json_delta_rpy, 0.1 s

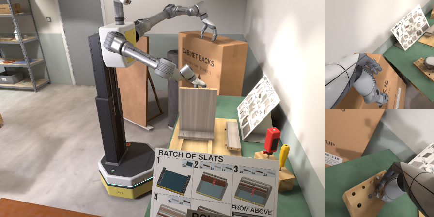R 626 24 798, 0 -1 -100, 95 31 0, 0, tips 17 40 134, 17 60 136, 7 48 70, -11 45 62. L 650 292 1168, -17 0 -99, -97 17 17, 68, tips 12 -9 134, 25 -93 136, 7 -93 135, -11 -93 132. Base. Camera 721 -1596 1509, -21 87 -45, 98 22 -3

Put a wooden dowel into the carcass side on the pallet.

{"right": {"position": {"x": -0.3, "y": 0.0, "z": 4.1}}}
